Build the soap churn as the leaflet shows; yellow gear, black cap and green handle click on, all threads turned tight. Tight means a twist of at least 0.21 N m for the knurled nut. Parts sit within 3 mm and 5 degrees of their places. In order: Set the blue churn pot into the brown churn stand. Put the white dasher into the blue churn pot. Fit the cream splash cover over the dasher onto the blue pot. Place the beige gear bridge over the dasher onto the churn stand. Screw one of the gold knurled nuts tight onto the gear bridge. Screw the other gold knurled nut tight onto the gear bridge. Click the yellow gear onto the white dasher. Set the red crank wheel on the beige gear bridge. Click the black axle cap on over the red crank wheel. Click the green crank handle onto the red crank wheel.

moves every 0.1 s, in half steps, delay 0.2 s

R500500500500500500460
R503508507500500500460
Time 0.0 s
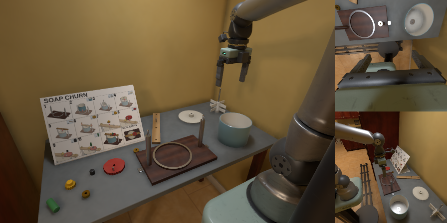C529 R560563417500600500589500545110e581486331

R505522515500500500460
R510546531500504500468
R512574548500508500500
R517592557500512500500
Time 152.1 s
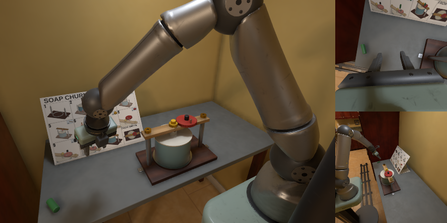C529 R433609369467588534572500570048e522504343

R408568450514490513500
R419576456512492513500
R432580463508492510500
R452576478507494508500e451570461
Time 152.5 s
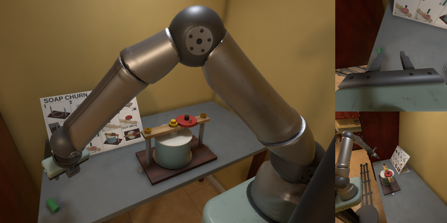C529 R412624356456581539566500575048e505519330

R471566490505498505500
R488548499
R496530501
R500514502
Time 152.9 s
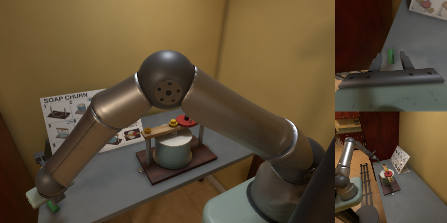C529 R403639351451577540563500577048e496532323

hold
hold
hold
hold
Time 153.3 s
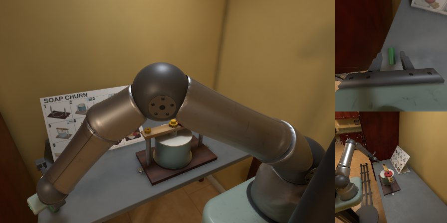C529 R402642351451577540563500577048e496533323

R500514502500498502500
R497530504
R498538502
R500536502
R500526500
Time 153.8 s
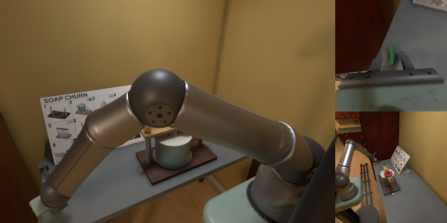C529 R402647352450577540563500578048e494537320

R498512500
hold
hold
R500500498500500500460
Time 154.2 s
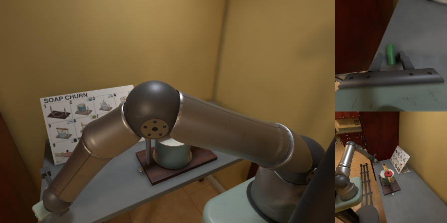C529 R402651352450577540563501578048e493540319

R500500500500500500460
R500500500500500500460
hold
hold
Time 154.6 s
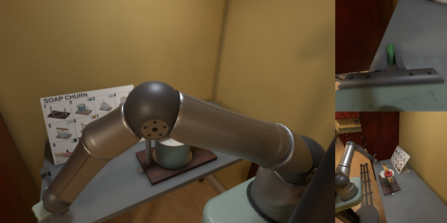C529 R402651351450577540563501578020e493540319

hold
R500488500
R504474501
R514454509
R531436519500500498500
R561428531494504491500
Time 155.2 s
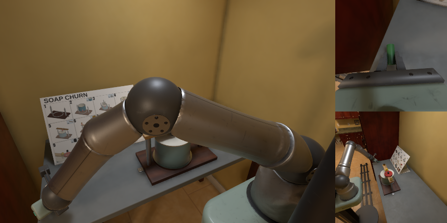C529 R403647352449577540563501578020e495535320

R587430543485510483500
R598434551480514477500
R600438550477516473500
R602440548473516472500
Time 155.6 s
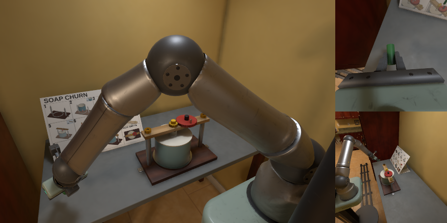C529 R417632360458583537566501575020e508516336

R603442546469518471500
R603442544465518470500
R603444544463518470500
R603446544461520469500
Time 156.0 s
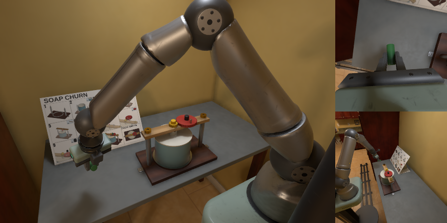C529 R440618370480595522576500565020e525505356

R602446542461520471500e562486556
R601446544459520473500
R601444544456522474500
R600446541458520477500
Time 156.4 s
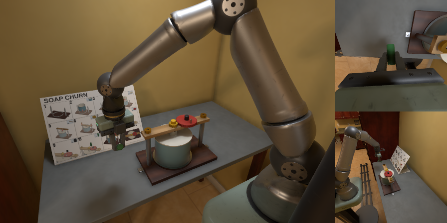C529 R463606380503600495585500553020e539501368

R599448543457520479500
R601448546457520481500
R602448548459518483500
R604450549460518485500
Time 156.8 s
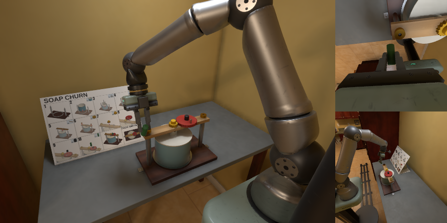C529 R485594389515592463592501539020e549500375

R605454553462516486500
R603466554466514489500
R598478551471512492500
R581500542479508494500
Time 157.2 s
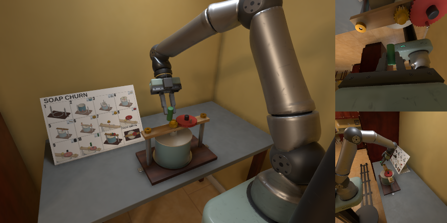C529 R508583400517575436596501527020e558501382

R561518531487506495500
R533526519
R515524507
R502514500
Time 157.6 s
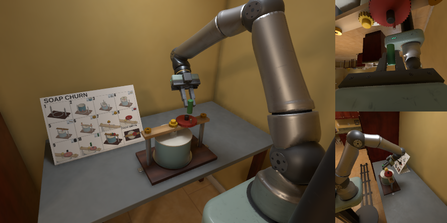C529 R524584409516565425598500520020e562504388

hold
hold
R500500500
hold
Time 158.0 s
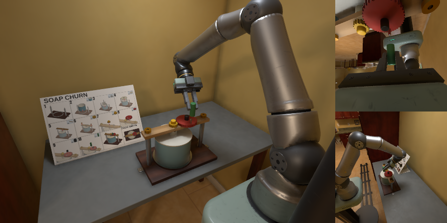C529 R525587409516565426598500521020e562505389

R500504502
R499508506
R498508508
R499508506498500500500
R499508506
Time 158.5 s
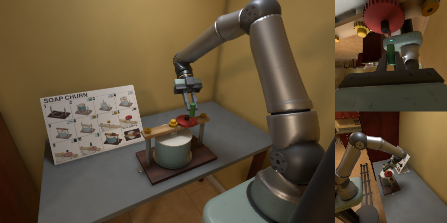C529 R525588410516565426598500521020e562506390

R499508506
R499508506
R499508506
R499508504
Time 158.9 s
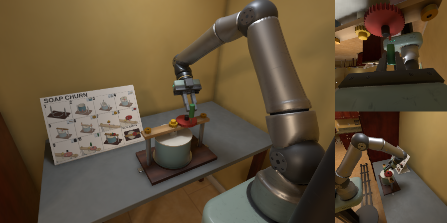C529 R524590411516564425598500521020e561507392

R500508500e506506509
R500510500e506504509
R502510500e499504506
R500510500
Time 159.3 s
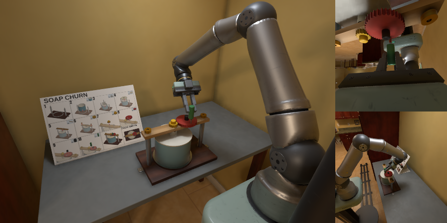C529 R524592412516564425598500521020e562508394

R500510500
R500510500
R500510500
R500510500
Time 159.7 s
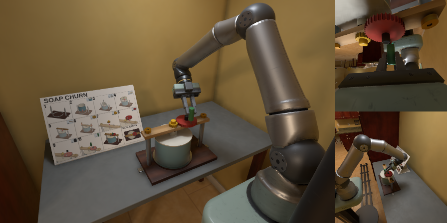C529 R524594412516564425598500521020e562509394

R500510500
R500510500
R500510500
R500510500
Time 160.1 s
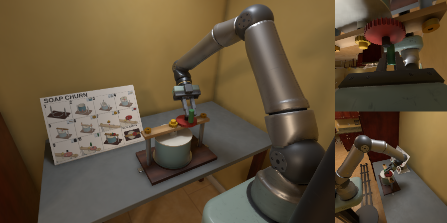C529 R525596412516564425598500521020e561510395

R500510500
R500512500
R500516500
R500520502
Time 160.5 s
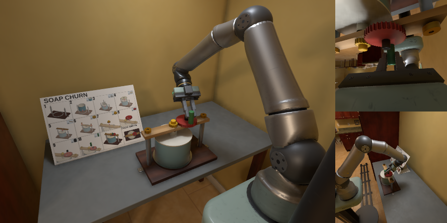C529 R525597412516564425598500521020e561511396

R500524500
R500500502502500500500
R500500502
hold
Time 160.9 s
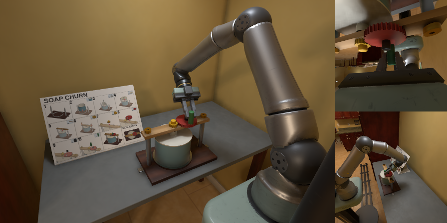C529 R525598412516563424598500521020e561511397

hold
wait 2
R500498502
R500494502
hold
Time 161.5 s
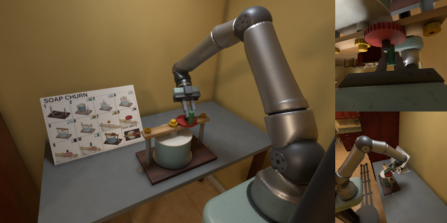C529 R525598412516563424598500521020e561511396

hold
R500500500
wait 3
R500500500500500500522
hold
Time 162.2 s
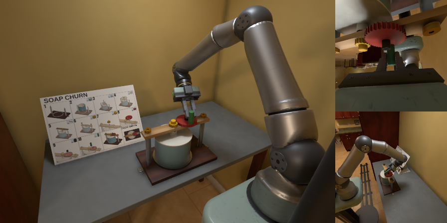C529 R525597412516564425598500521020e561510396

hold
hold
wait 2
R500478500
R500452500
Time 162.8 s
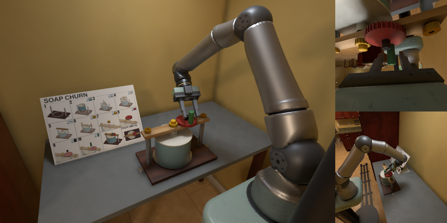C529 R525597412516564425598500521042e561510396

R500438500
R500432500500500500540
R500430500500500500540
R500432500500500500529
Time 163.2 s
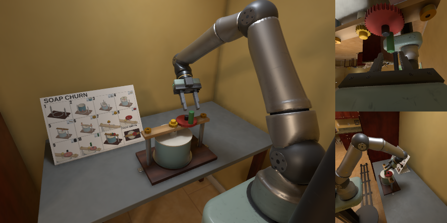C529 R524585412516564425598500521063e562506391

R500440500
R500452498
R500472500
hold
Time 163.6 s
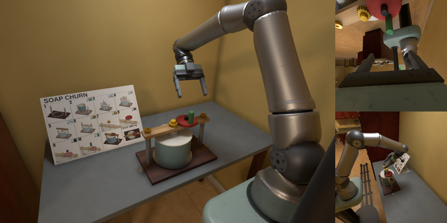C529 R525570412516564425598500521092e563502386

R500500500
hold
hold
hold
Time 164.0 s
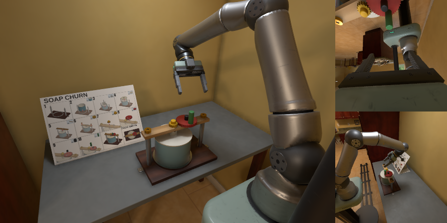C529 R525570412516564425598500521092e563502386

hold
hold
hold
hold
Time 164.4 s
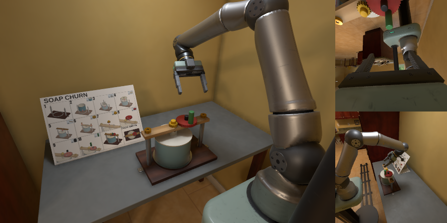C529 R525570412516564425598500521092e563502386

hold
hold
hold
hold
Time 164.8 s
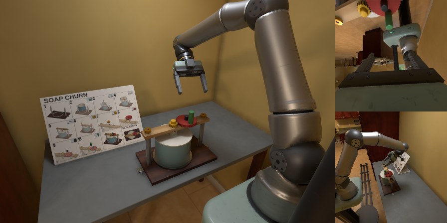C529 R525570412516564425598500521092e563502386

done
